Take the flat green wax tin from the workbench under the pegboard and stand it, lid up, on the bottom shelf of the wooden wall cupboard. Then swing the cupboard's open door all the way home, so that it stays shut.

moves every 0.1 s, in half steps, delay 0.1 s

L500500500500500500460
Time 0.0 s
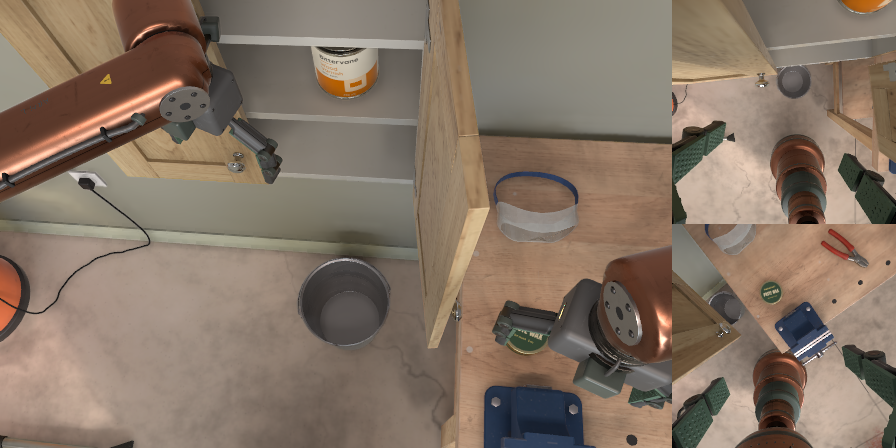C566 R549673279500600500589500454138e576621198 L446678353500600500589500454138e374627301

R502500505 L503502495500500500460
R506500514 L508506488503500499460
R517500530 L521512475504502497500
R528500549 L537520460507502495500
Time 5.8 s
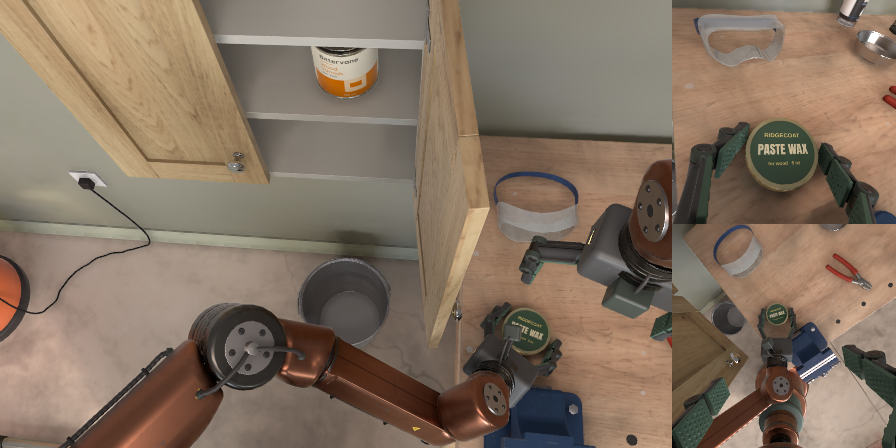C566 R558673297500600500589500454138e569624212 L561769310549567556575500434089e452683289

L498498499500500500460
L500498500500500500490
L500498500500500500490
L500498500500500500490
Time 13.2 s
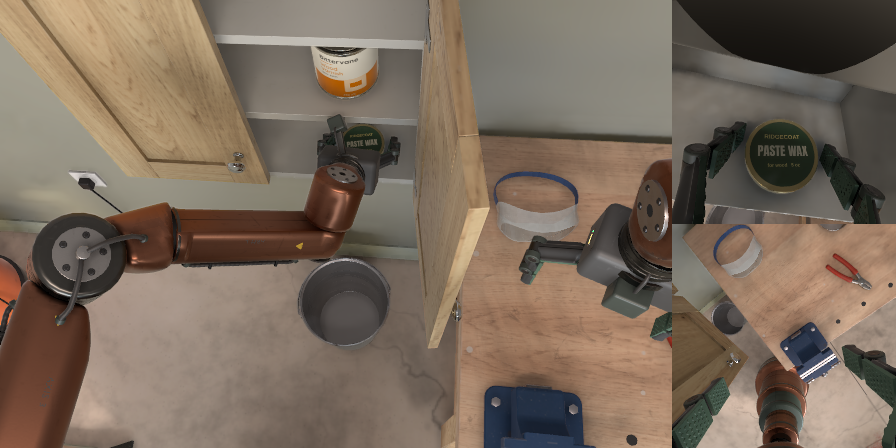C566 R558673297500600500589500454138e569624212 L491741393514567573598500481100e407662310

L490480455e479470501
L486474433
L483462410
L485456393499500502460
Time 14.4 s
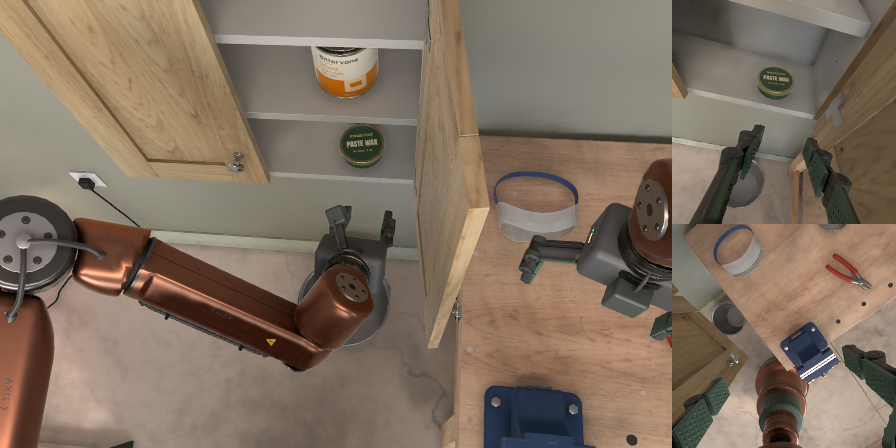C566 R558673297500600500589500454138e569624212 L493723341513568572598499483046e404643308

L522462371497496501460
L521462368497496501467
L519460369e568468475
L520460370496498503500e576464468
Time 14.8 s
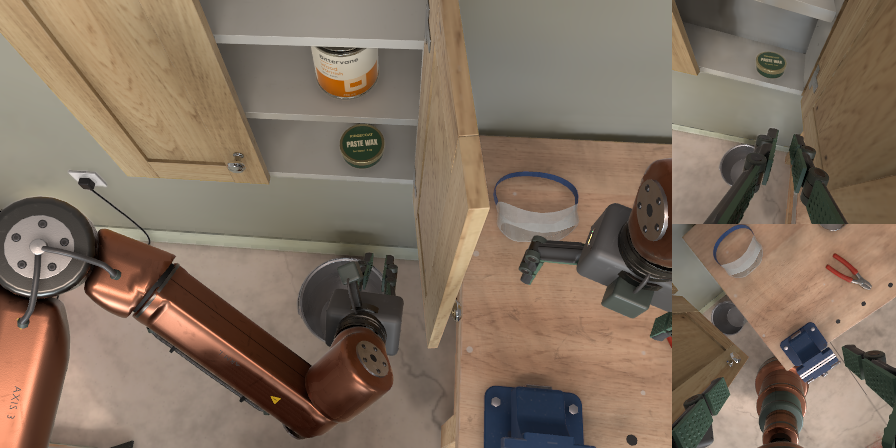C566 R558673297500600500589500454138e569624212 L497717319512569572599499484010e414639305

L528460373496496503500e584468463
L541462378e591472457
L566464394e599478452
L589468416497498501500e602484445
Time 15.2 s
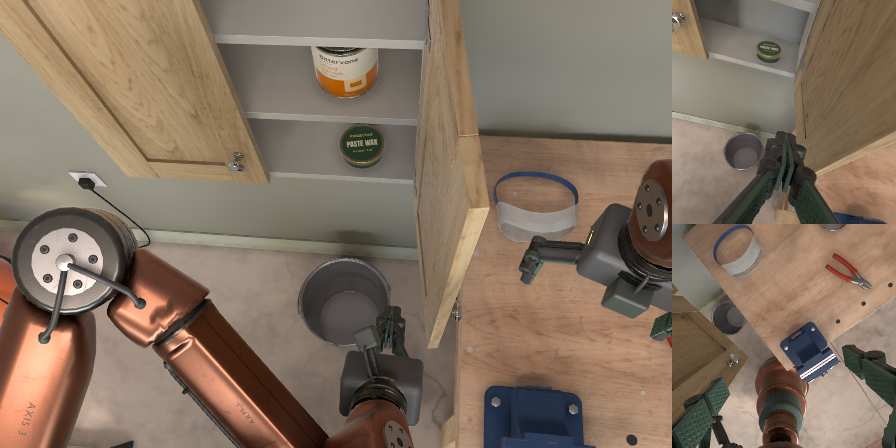C566 R558673297500600500589500454138e569624212 L502711300510570571599500486000e425634300

L609472448
L614478479
L601484520
L581490552498502499500
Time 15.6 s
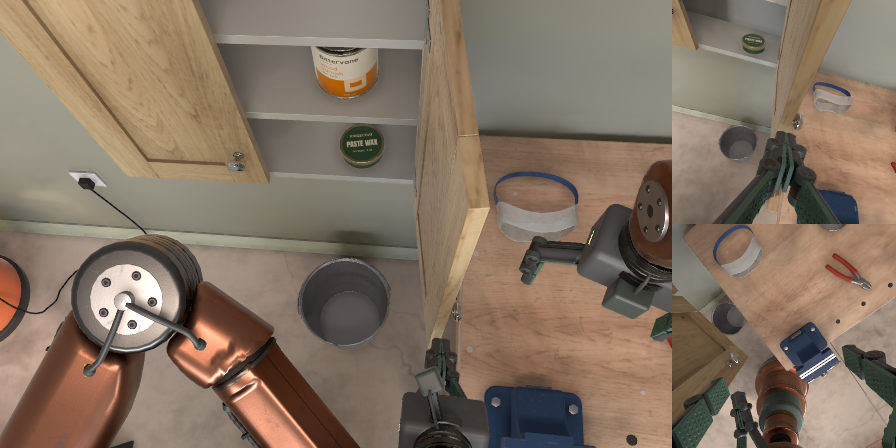C566 R558673297500600500589500454138e569624212 L519706289509570570599501487000e443633291

L554494577e504510502
L533496583
L517498570
L508500548
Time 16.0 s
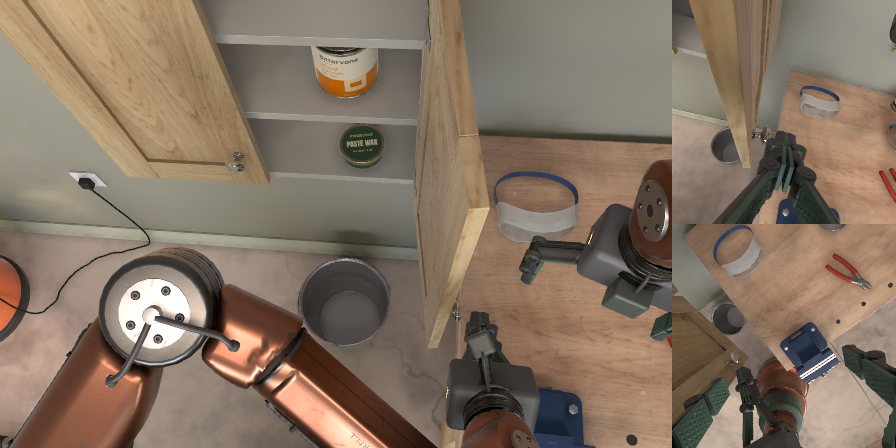C566 R558673297500600500589500454138e569624212 L531704299509571570599501487000e446635289

L502500528
hold
hold
hold
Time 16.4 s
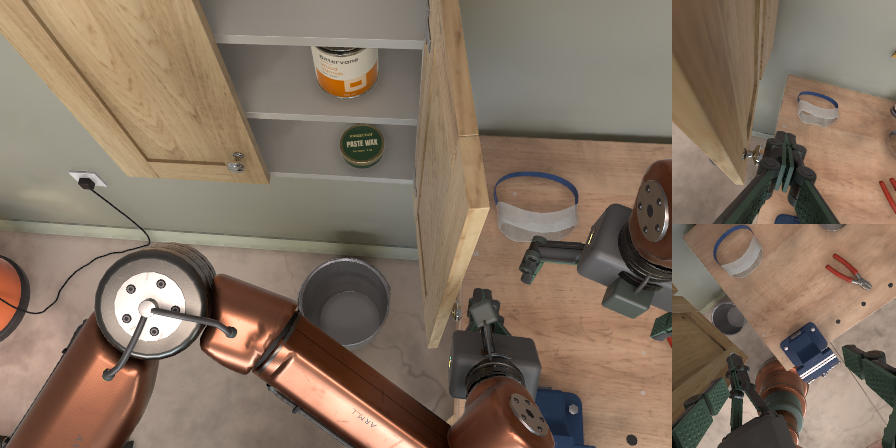C566 R558673297500600500589500454138e569624212 L532704306509571570599500486000e444636291

hold
L489500499
L477498498
L454498498
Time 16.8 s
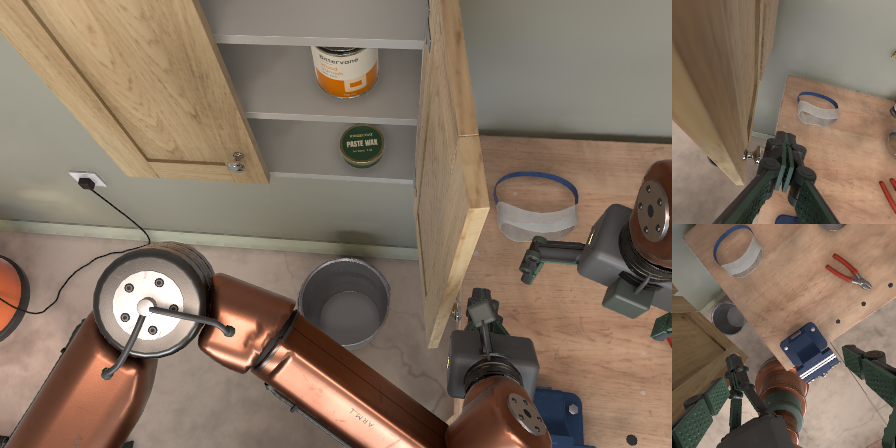C566 R558673297500600500589500454138e569624212 L531704306510571570599500486000e444636291

L438498499
L427500500e445486527
L422500500e441482525
L416500504e434482526
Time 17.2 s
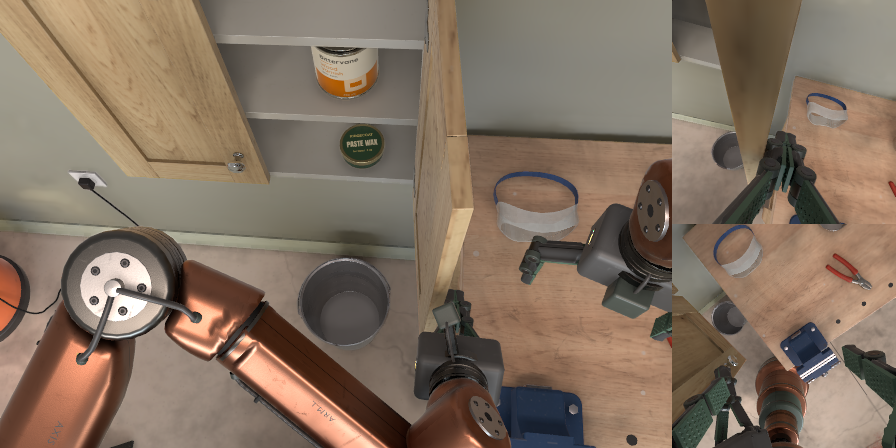C566 R558673297500600500589500454138e569624212 L521704306510571570599500486000e437635295

L410500508e427486527
L397500515e412490531
L389500524e399488529
L385500536
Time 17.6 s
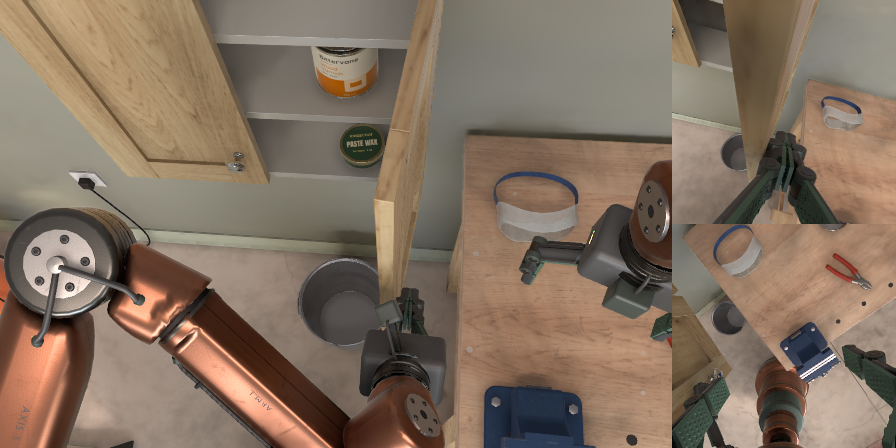C566 R558673297500600500589500454138e569624212 L504704307510571570599500486000e424632300

L386500543
L390500554
L395500562e375500511
L401500572e377500503
